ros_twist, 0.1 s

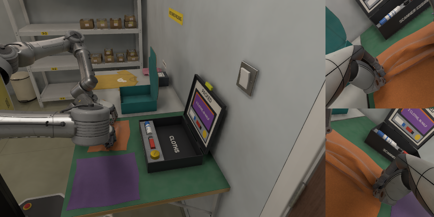R 490 41 19, 8 0 -100, 100 -3 8, 0, tips 16 37 133, 23 50 134, 7 48 134, -11 47 60. L 496 225 18, 8 0 -100, -100 4 -8, 0, tips 18 -44 133, 25 -58 135, 6 -58 134, -11 -46 61. Base. Camera 563 -743 701, 20 82 -53, 97 -22 2

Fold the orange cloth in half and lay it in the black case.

right_twist: {linear: {x: 0.001, y: 0.000, z: 0.099}, angular: {x: 0.00, y: 0.00, z: 0.00}}
right_gripper: {position: 0.000}
right_thumb: {thumb_x: 0.000, thumb_y: 0.001, thumb_z: -0.009}
right_index: {index_x: 0.000, index_y: 0.000, index_z: 0.000}
right_middle: {middle_x: 0.000, middle_y: 0.000, middle_z: 0.000}
right_ring: {ring_x: 0.000, ring_y: 0.000, ring_z: 0.000}
left_twist: {linear: {x: 0.001, y: 0.000, z: 0.099}, angular: {x: 0.00, y: 0.00, z: 0.00}}
left_gripper: {position: 0.000}
left_thumb: {thumb_x: 0.000, thumb_y: 0.000, thumb_z: 0.000}
left_index: {index_x: 0.000, index_y: 0.000, index_z: 0.000}
left_middle: {middle_x: 0.005, middle_y: 0.010, middle_z: 0.001}
left_ring: {ring_x: 0.000, ring_y: 0.000, ring_z: 0.000}
cmd_vel: {linear: {x: 0.000, y: 0.000}, angular: {z: 0.00}}
